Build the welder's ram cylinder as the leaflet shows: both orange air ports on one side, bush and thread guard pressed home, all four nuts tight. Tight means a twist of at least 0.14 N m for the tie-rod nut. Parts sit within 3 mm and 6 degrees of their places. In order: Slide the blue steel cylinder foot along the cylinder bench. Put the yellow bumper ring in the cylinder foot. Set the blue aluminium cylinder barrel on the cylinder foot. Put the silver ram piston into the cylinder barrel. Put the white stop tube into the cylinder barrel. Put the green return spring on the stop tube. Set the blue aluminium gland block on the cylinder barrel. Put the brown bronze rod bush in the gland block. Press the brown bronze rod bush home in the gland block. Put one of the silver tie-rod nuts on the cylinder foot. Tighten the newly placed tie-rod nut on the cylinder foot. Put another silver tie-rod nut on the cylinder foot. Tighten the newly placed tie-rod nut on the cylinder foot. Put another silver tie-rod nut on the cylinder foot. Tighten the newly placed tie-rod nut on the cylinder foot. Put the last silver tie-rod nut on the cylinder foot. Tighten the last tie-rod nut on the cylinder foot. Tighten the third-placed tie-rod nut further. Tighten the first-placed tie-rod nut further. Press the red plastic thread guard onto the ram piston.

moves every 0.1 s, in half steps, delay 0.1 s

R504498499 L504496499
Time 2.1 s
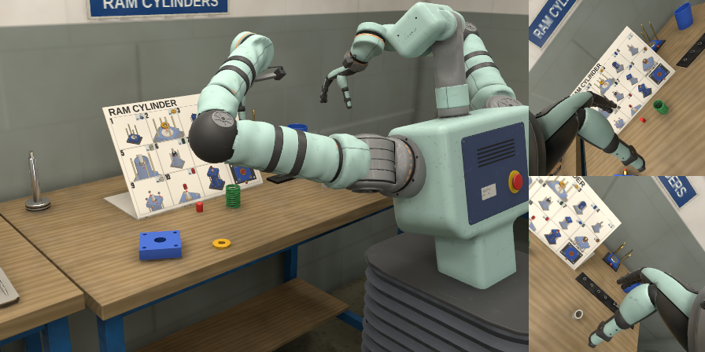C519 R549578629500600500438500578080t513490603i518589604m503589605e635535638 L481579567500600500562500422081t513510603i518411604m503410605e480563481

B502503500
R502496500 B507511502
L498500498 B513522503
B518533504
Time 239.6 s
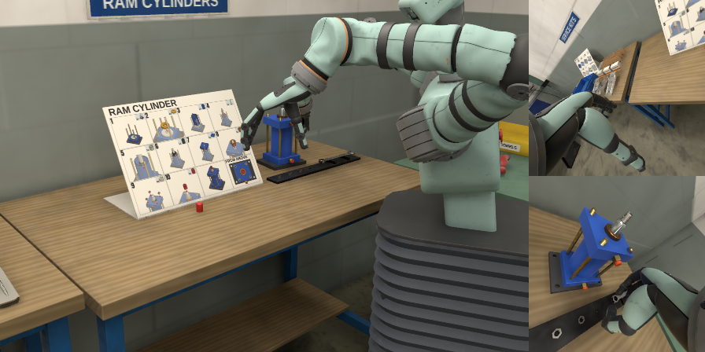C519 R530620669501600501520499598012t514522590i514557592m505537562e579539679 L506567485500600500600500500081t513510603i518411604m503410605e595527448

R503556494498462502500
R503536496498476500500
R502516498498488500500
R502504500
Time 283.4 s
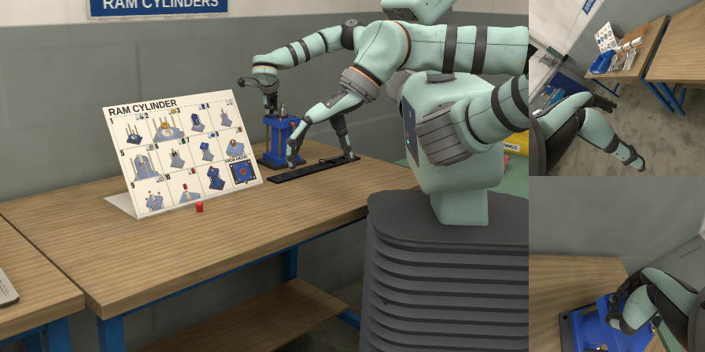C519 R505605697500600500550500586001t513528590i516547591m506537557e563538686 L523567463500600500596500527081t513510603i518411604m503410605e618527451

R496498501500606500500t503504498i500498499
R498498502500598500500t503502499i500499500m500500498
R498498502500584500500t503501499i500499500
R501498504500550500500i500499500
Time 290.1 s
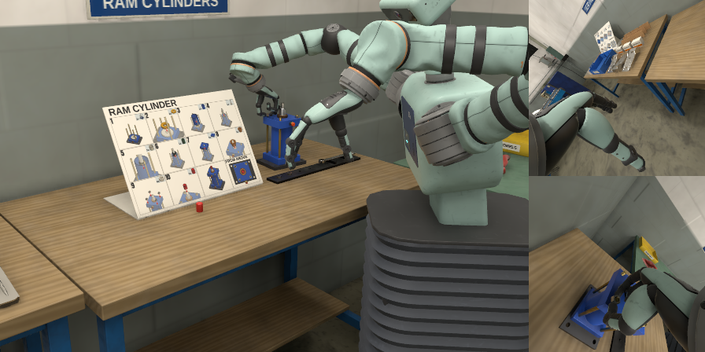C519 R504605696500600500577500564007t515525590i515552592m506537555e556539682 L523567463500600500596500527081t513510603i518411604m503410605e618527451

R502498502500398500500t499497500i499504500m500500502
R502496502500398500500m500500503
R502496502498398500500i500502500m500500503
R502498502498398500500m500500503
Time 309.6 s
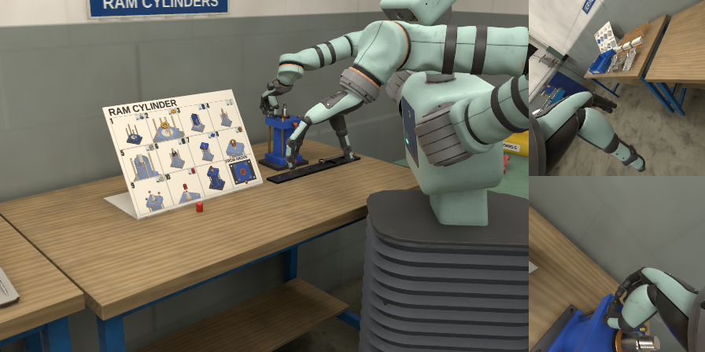C519 R505605696500600500431500573006t516525590i515552590m505536561e593543697 L523567463500600500596500527081t513510603i518411604m503410605e618527451

R501498506498484500500t498496501
Ri500501500
hold
hold
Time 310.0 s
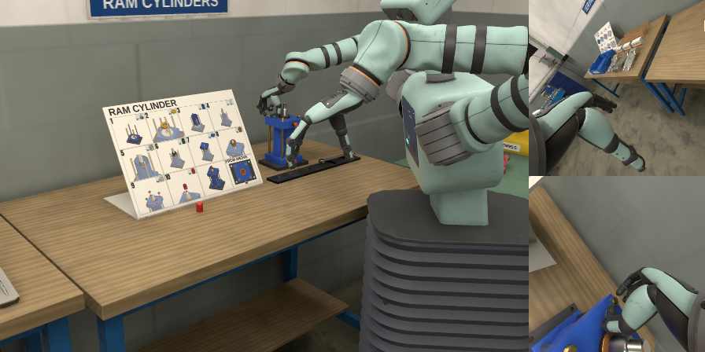C519 R504605697500600500422500562013t514521591i514556592m505536562e594544697 L523567463500600500596500527081t513510603i518411604m503410605e618527451

R506498497t499500500
R509498495500506500500
R507498495500528500500t499500500
R504498497500552500500
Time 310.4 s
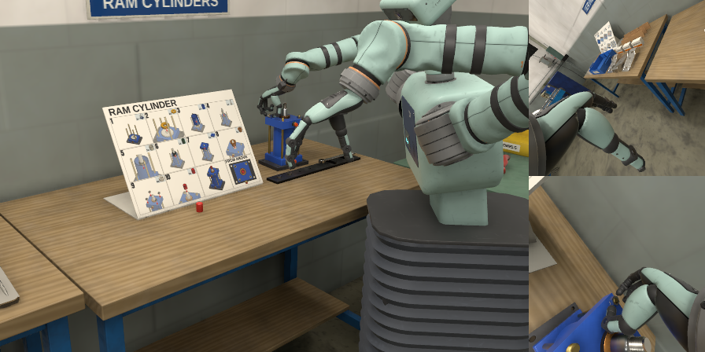C519 R505605696501600500425500567011t514522591i514556591m505536562e593543697 L523567463500600500596500527081t513510603i518411604m503410605e618527451

R502498498500564502500e450480488
R502498498500562502500
R502496500500538500500
Rt501500500
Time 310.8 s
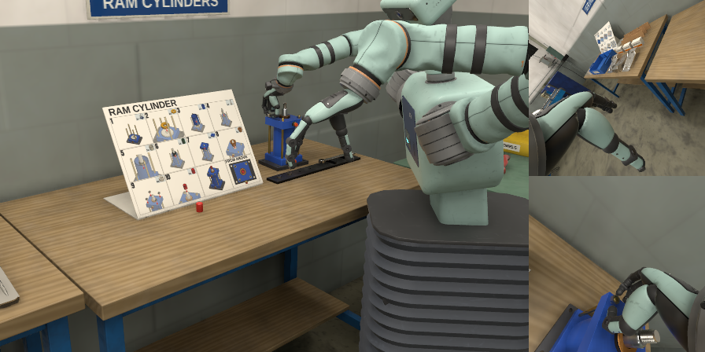C519 R505605696499600499460500592012t513522590i514556591m505536562e585540695 L523567463500600500596500527081t513510603i518411604m503410605e618527451

R502498500502502500500
hold
hold
Rt501500500
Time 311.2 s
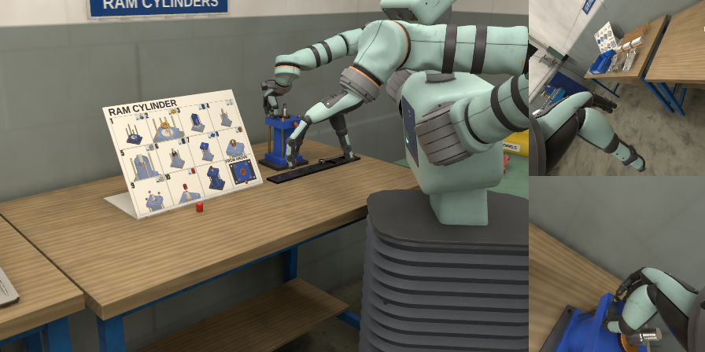C519 R505605696500600500462500593011t514522590i514556591m505536562e584540695 L523567463500600500596500527081t513510603i518411604m503410605e618527451

hold
hold
Rt501501501
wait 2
R500498500500502500500t500504500i500495500
Rt500504500
hold
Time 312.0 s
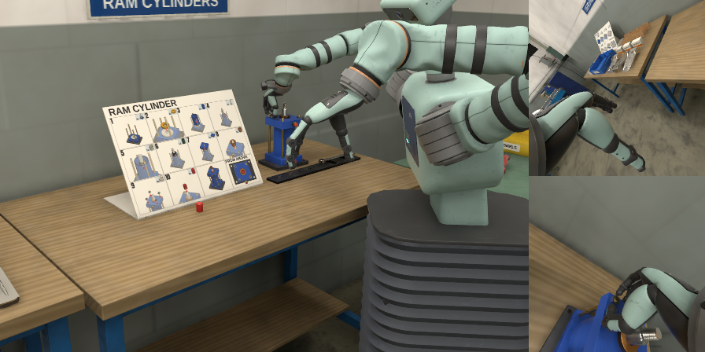C519 R505605696500600500463500593008t515524591i515554592m505536562e583540694 L523567463500600500596500527081t513510603i518411604m503410605e618527451

R502498500500506500500t500502500i500497500
R504498499500534500500t500500499i501497499
R504498499500562500500t501508495i502490495m500500498
R500498498500580500500t502515491i503485491m500500497e427482469
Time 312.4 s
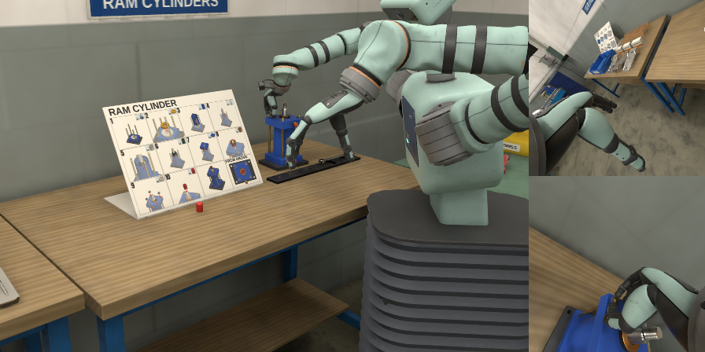C519 R506605696500600500480500598004t515526590i515550591m505536562e578539692 L524567463500600500596500527081t513510603i518411604m503410605e618527451

R500498498500592500500
R502496498500596500500t502513494i502489495m500500497
R502494498500594500500t502509497i501493497m500500497
R500496498502594500500t502508497i501493497
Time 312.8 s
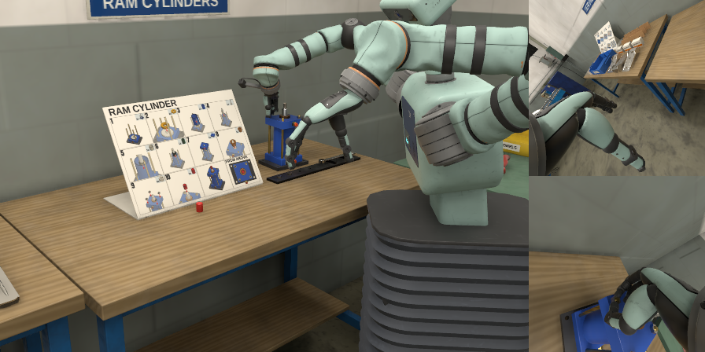C519 R505605695499600499547501588001t514528589i516548590m506536558e563537685 L523567463500600500596500527081t513510603i518411604m503410605e618527451

R500498498502594500500t502507497i501494497m500500497
R500496498500586500500t502504498i501497498
R500496500500574500500t501499500i500501500m500500498
R500498500500544500500t501500500i500499500m500501499
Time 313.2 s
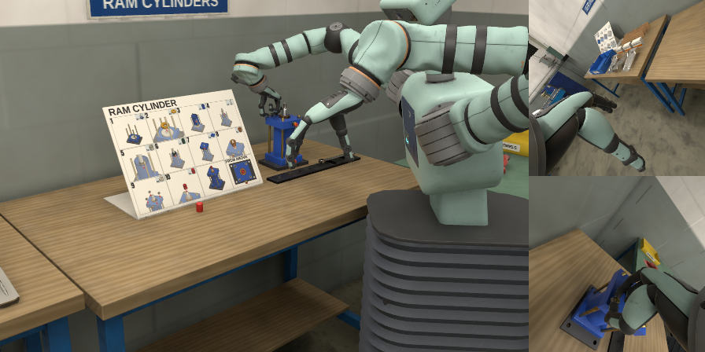C519 R505605695499600500592500539002t514528590i516549591m506536555e553541680 L523567463500600500596500527081t513510603i518411604m503410605e618527451

R502498500t501502499i500497499m500501500
R504498499500502500500t501504498i501495498
R502498500t501505498i501494498m500501500
Rt501504498i501496498m500500499
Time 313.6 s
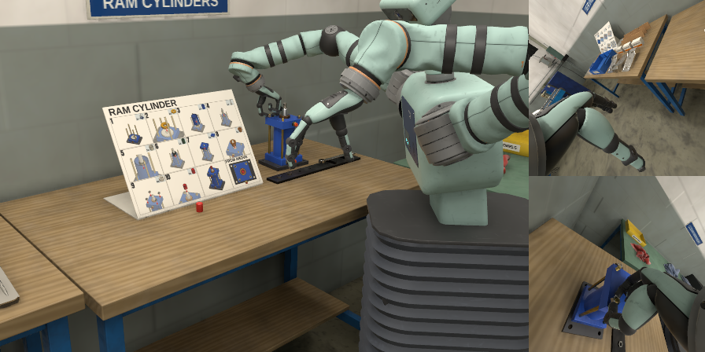C519 R505605695500600500596500527003t515527590i516549591m506537555e553541680 L523567463500600500596500527081t513510603i518411604m503410605e618527451

Rt500501500i500499500
R502498500500494500500t500499500i500501500m500499500
R502498502500464500500t500498500i500502500
R502498502500432500500t500497500i499502500m500500501
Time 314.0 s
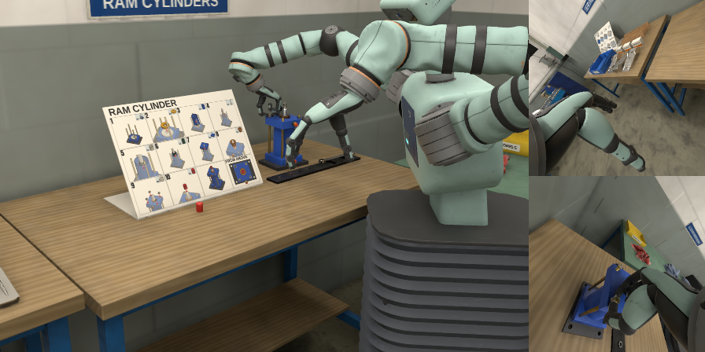C519 R505605695500600501595500533004t515527590i516550591m506537554e554540681 L523567463500600500596500527081t513510603i518411604m503410605e618527451

R502496502500412500500t500497500i499503500
R504496501500402500500t500496500i499504500
R504498501500398500500t500498500
R502498502498398500500i500503500m500500502
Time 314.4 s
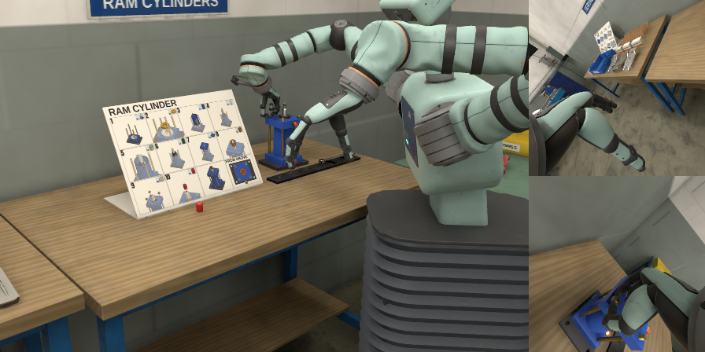C519 R505605695500600500552500585010t515523590i515554591m506537555e565536686 L523567463500600500596500527081t513510603i518411604m503410605e618527451

R502498502498398500500m500500503
R502498502500398500500m500499504
R502498502500400500500m500500504
R500496502498400500500t500500501m500500503
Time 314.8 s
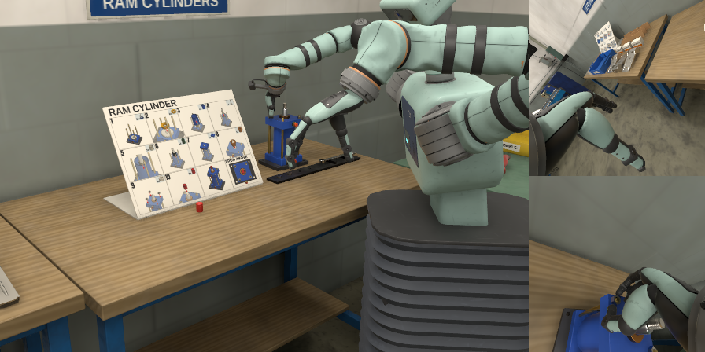C519 R505605695501600500475500597011t515523590i515556591m506536558e582539694 L523567463500600500596500527081t513510603i518411604m503410605e618527451

R500496502498408502500
R503498504498422502500m500500501
R503498504498454502500m500500501
R502498502498484502500
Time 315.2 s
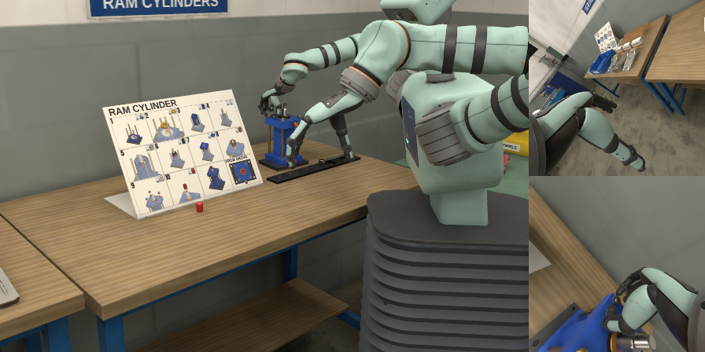C519 R505605695500600500422500563011t515523591i515556591m506537561e595544697 L523567463500600500596500527081t513510603i518411604m503410605e618527451

hold
hold
R502498502t499500500
hold
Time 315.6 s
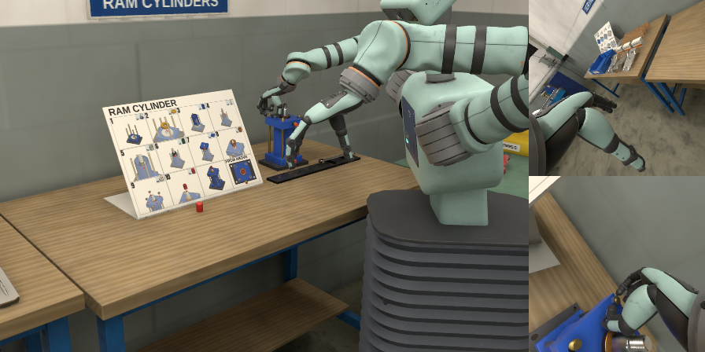C519 R505605695500600500420500560011t515523591i515556591m506537561e595544697 L523567463500600500596500527081t513510603i518411604m503410605e618527451

Rt499499500
R504498503
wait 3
R504498501500498500500t499505500i500496501m500500501
hold
Rt499504500i500496501
